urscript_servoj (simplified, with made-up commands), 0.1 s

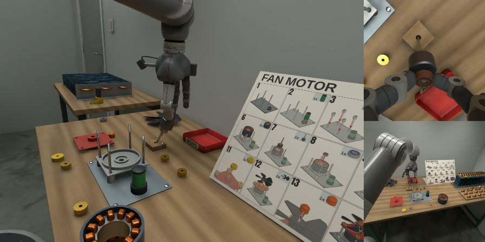R joints 53 48 28 64 -39 86 -89, 623 -394 923, 7 10 -99, 81 58 11, 19, tips 0 -23 175, 30 95 177, 0 20 177, -30 95 176. Torso joints 656. Camera 223 -852 1111, 66 67 -33, 73 -69 5
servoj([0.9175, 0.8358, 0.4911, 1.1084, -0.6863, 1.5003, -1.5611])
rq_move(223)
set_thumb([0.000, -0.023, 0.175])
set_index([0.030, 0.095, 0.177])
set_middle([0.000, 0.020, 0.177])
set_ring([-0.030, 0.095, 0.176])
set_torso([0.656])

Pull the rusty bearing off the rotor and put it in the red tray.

servoj([0.8150, 0.8579, 0.4220, 1.0382, -0.8143, 1.6097, -1.6040])
rq_move(247)
set_thumb([0.000, 0.013, 0.156])
set_index([0.030, 0.094, 0.176])
set_middle([0.000, -0.034, 0.138])
set_ring([-0.030, 0.094, 0.176])
